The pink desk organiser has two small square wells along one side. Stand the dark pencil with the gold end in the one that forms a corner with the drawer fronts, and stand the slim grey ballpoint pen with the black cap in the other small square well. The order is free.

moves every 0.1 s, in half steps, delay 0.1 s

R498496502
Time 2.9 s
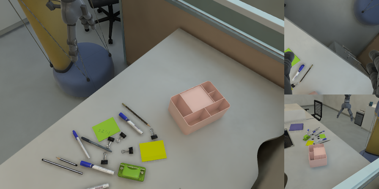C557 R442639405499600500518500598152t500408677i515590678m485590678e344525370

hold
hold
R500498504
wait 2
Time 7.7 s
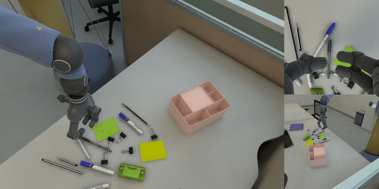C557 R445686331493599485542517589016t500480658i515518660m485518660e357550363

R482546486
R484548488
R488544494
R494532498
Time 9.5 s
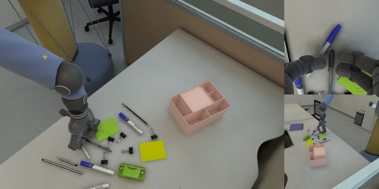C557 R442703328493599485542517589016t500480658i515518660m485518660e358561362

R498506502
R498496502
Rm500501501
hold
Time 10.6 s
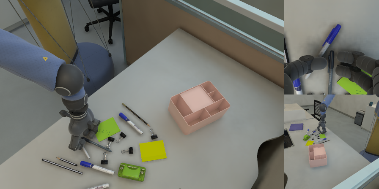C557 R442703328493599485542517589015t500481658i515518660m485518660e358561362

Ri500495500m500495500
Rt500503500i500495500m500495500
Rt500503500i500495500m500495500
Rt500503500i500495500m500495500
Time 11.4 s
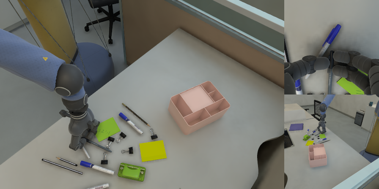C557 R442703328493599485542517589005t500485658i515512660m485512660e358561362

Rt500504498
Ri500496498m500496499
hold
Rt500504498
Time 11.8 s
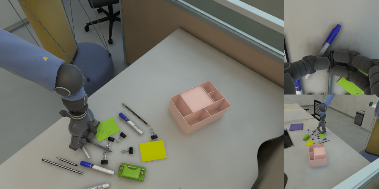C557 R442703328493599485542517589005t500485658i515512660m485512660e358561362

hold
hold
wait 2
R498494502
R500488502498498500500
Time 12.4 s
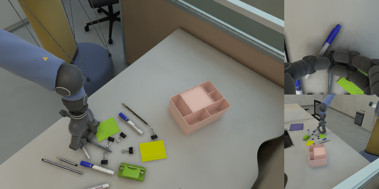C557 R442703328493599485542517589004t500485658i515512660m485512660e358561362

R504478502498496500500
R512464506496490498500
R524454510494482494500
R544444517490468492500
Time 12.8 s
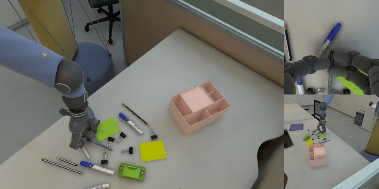C557 R444698328495598482537518591004t500485658i515512660m485512661e357555362

R560436521484456490500
R574430527480446488500
R584428529476440486500t500504499i500495498m500495497
R588428531472438488500
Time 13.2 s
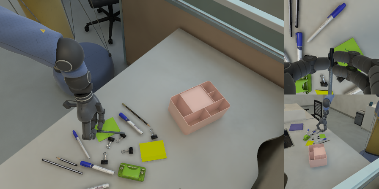C557 R459685332511595471505529596004t500486658i515512660m485512661e357544364

R590428531468438490500
R592428531464440490500
R590428529460442492500
R592430531456444495500
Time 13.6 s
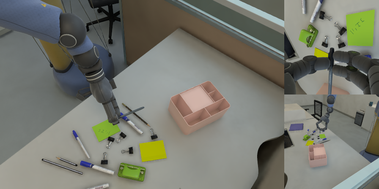C557 R480669338533585458466552578004t500486658i515512661m485512661e357541364

R592434531456446497500
R594440531454448501500
R592448529454452505500
R584464525462460506500
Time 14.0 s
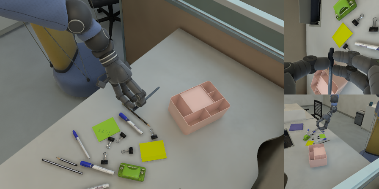C557 R502655344552569450441571537004t500486659i515511661m485512661e358551362

R572478521468468506500
R566482521470470508500
R562486519474474510500
R558490519476478510500
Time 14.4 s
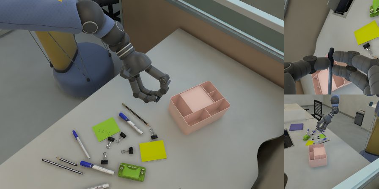C557 R518650348560561449430571503004t500486659i515511661m485512661e360580362

R558492519476478510500
R562490521474476510500
R572490523470474514500
R582490525466470516500
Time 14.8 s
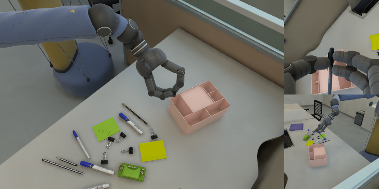C557 R533649352564558449425562477003t500486659i515511661m485512660e370601365

R592488529462466518500
R598486531456466519500
R604486531454464521500
R602486531454466521500
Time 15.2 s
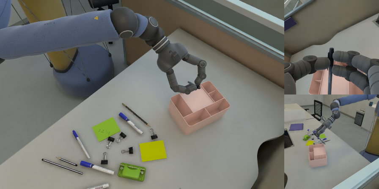C557 R555647357568553449428538443003t500486659i515511660m485511660e388613369

R580488525462472514500
R554492519472480510500
R540492514480484506500
R538492512482486506500e530490502
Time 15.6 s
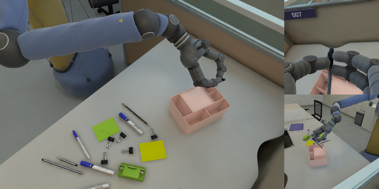C557 R572645362572548450437513423003t500486659i515511660m485511660e400615372

R534492514484488506500e530464494
R528492512486490506500e528446488
R524492510488492504500e526442488
R520494508490492504500e524446490
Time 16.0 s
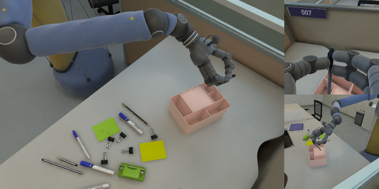C557 R579645364574546450444501417003t500486659i515511660m485511660e406605370

R514494506492494502500e518460494
R506494504496496502500e512478498
Re506492500
hold
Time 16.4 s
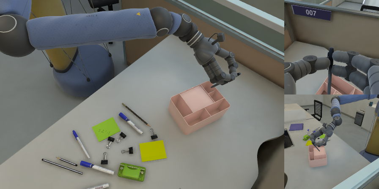C557 R582644365575545451447496415003t500486659i515510660m485511660e409599368

R498498502
hold
hold
hold
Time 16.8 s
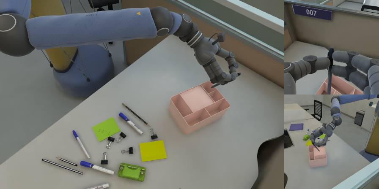C557 R582645365575545451447496415003t500486659i515510660m485511660e409599368

hold
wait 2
R500498504498500498500t500505497i500497499m500496498e504488498
R504500504496500496500e506478496
R508502506494500492500e508466494
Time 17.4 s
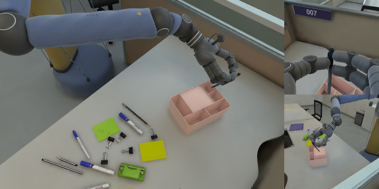C557 R583645365575543451447495415003t500486659i515511660m485511660e409596368

R508506506492498490500e512454494
R506508506492498490500e518450496
R506510504492498490500e520452498
R506516504492498488500e528454502
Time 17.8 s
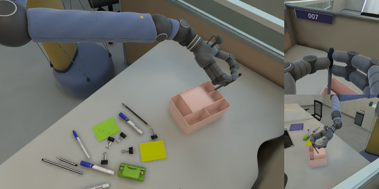C557 R585648365579535449448494415003t500486659i515510660m485511660e413585367

R506522506492498488500e536456506
R506526506492498490500e544462509
R504536502494500492500e542480513
R500548502496500496500e536502514
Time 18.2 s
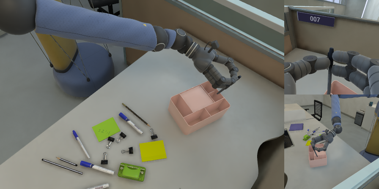C557 R587654366582526448448494415003t500486659i515511660m485511660e421577369

R496556502e534512514
R496558502498500498500e530524514
R498552504
R496550504
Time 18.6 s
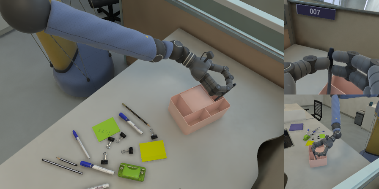C557 R586667365582525448448493415003t500486659i515511660m485511660e427580371

R498536504
R498524502
R496512502
R496506502i500498499
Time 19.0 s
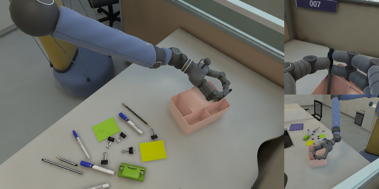C557 R586674366582524448448493415003t500486659i515511660m485511660e429583372

R498500502t500502499i500499500m500498499
Rt500499500i500501500m500501500
Rt500498500i500502500m500502500
Rt500496500i500504500m500504500
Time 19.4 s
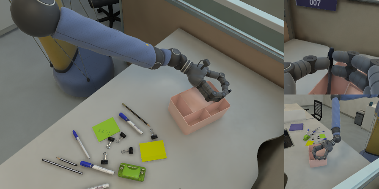C557 R586674366582525448448493415004t500485659i515511660m485511660e429584372

Rt500494500i500508500m500508500
hold
hold
hold
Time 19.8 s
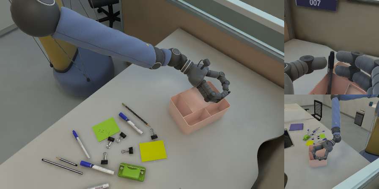C557 R586674366582525448448493415017t500479659i515518660m485518660e429584372

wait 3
R498494504
R494492506
R486488508
R478482512e492484496
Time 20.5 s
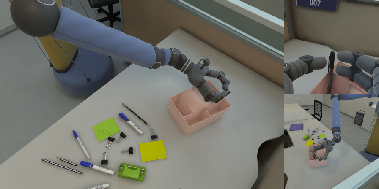C557 R586674366582525448448493415018t500479659i515519660m485519660e428583372

R468472516502500500500e482476490
R458466521504502502500e468480484
R442466515506504506500e448480479
R430462505508504510500
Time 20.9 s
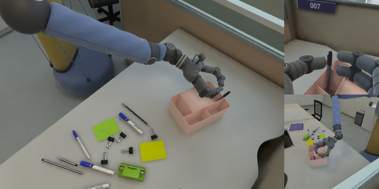C557 R578668370581527448447494415018t500479659i515519660m485519660e420577368

R416464493512506518500
R406468485514508522500
R408472479514508524500
R412478475516508526500
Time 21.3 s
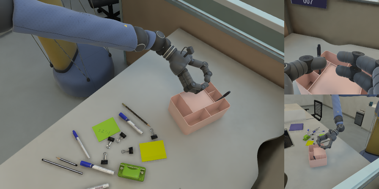C557 R559662368574541447444495417018t500479659i515519660m485519660e400572363

R414484473518510530500
R412492473520512532500e464478496
R414502473522512534500e478478494
R420514473522510536500e492480500
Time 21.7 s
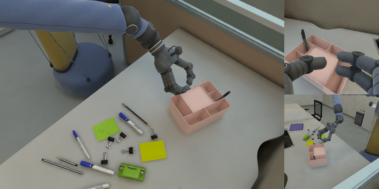C557 R539660362560562450440494421018t500479659i515519660m485519660e389568361

R428526475524510538500e510488500
R434534477526512540500
R438536479526512540500
R440536481524512540500
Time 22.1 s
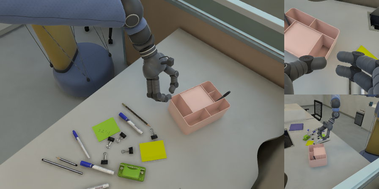C557 R523668357538583460436492423018t500479659i515519660m485519660e390566361

R438542481524510540500
R440542479524510538500
R442542481524510538500
R448544485522510534500
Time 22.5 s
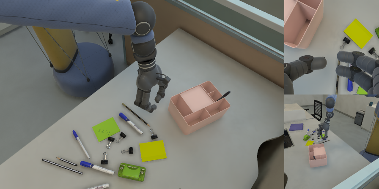C557 R509678352511596475433488426018t500479659i515519660m485519660e398566362

R456548487518508528500
R468550488512506520500
R480550494508504514500
R488548498
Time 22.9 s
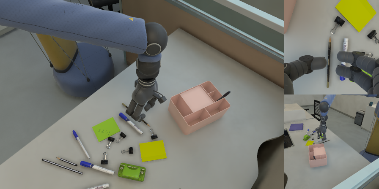C557 R501689349492599487432485428018t500479659i515519660m485519660e406568364

R494542500500500504500
R498530502
R500520504
R498510502
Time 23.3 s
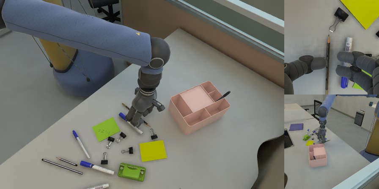C557 R500699349489599488432484428018t500479659i515519660m485519660e409571365

R498502502
hold
hold
hold
R500498504
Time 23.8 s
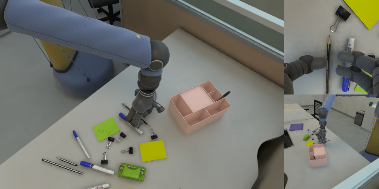C557 R500700349489599488432484428018t500479659i515519660m485519660e409572365

R502502506
R504506506500498498500
R502506506
R498506504
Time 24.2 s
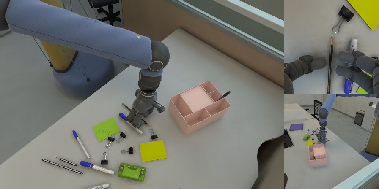C557 R500702350490599488433484428018t500479659i515519660m485519660e410572365

R498506502
R498508502
R500508502
R500506502
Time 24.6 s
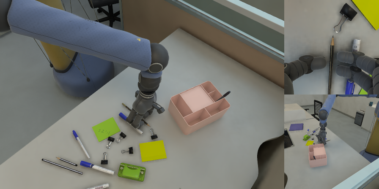C557 R500704350490599488433485428017t500480658i515519660m485519660e410573365

R498494502
Rt500499501
hold
hold
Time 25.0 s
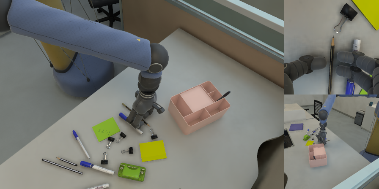C557 R500704350490599488433485428017t500479658i515519660m485519660e410573365

R498496502
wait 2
R500498502
Rt500505500i500495500m500495500
R498498502
Ri500495500m500495500
Rt500503500i500495499m500495500
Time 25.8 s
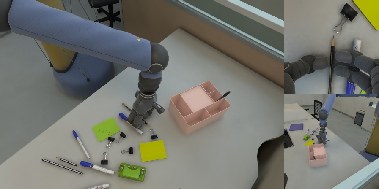C557 R500704350490599488433485428008t500484658i515515660m485515660e410573365

Rt500503500i500495499m500495500
Rt500503500i500495500m500495500
Rt500504500i500495500m500495500
Rt500504500m500496500
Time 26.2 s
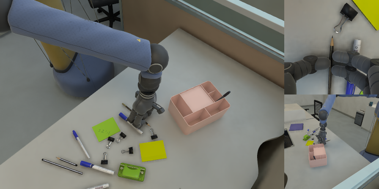C557 R500704350490599488433484428000t500487658i515510660m485509660e410573365

Rt500500499i500500499m500500499
Rt500501498i500499498m500499498
Rt500503497i500497498m500497498
hold
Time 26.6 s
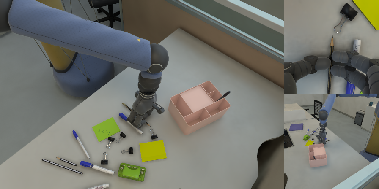C557 R500704350490599488433484428000t500487658i515509660m485509659e410573365

Rt500504498
hold
R500494502i500496498
R500490502m500496498
R500484502
R500476504500500498500
